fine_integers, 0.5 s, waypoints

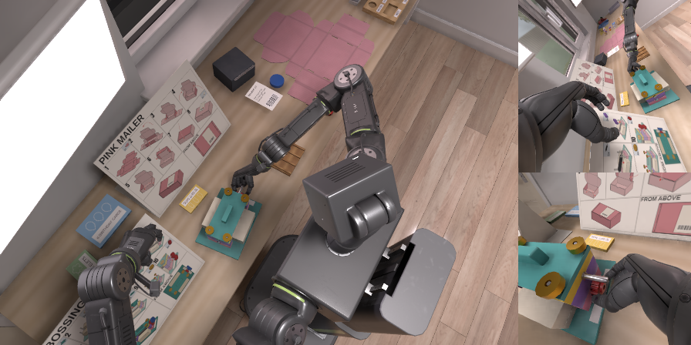R 361 -81 38, -32 69 -65, 94 16 -30, 13, tips 14 22 104, 13 58 105, 5 38 53, -9 36 47, -18 35 43. L 401 221 324, 0 0 -100, -38 92 0, 40, tips 12 -13 104, 20 -66 105, 6 -66 105, -8 -34 55, -18 -33 50. Base. Camera 123 236 1178, 19 -34 -92, -85 -53 2
36134,-8056,3800,-16014,-16595,-3786,1344,1421,2194,10404,1254,5794,10498,542,3801,5298,-871,3586,4727,-1823,3483,4308,40115,22084,32352,-6095,30814,-52,4004,1235,-1316,10420,2027,-6579,10515,551,-6580,10508,-819,-3390,5529,-1778,-3266,5013,0,0,0

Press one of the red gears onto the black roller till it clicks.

36016,-7368,3753,-16014,-16597,-3787,51,1806,5907,8485,2019,1883,8293,544,3803,5290,-900,3531,4686,-1790,3481,4306,40106,22075,32358,-6096,30823,-55,3971,1283,-1247,10422,2032,-6590,10516,554,-6595,10512,-825,-3397,5511,-1762,-3265,5026,-1,4,1
